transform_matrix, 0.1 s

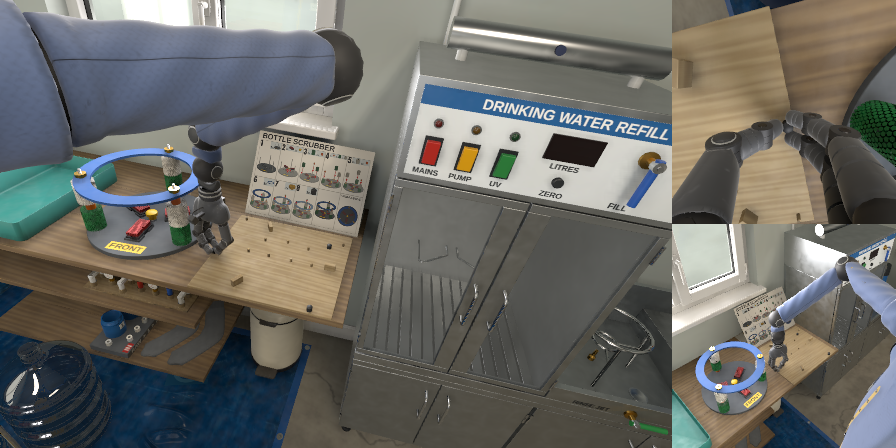R 711 -322 39, -1 0 -100, 47 88 0, 2, tips 0 -13 177, 15 11 178, -15 12 178. Base. Camera -155 -596 760, 82 -8 -57, -1 -99 11
matrix: -0.884 0.467 -0.008 0.711 0.467 0.884 0.000 -0.322 0.007 -0.004 -1.000 0.039; gripper: 0.002; thumb: 0.000 -0.013 0.177; index: 0.015 0.011 0.178; middle: -0.015 0.012 0.178
base: 0.000 0.000 0.000

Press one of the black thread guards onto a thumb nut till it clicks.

matrix: -0.884 0.468 -0.008 0.712 0.468 0.884 0.000 -0.322 0.007 -0.004 -1.000 0.078; gripper: 0.000; thumb: 0.000 -0.006 0.175; index: 0.015 0.007 0.177; middle: -0.015 0.007 0.177
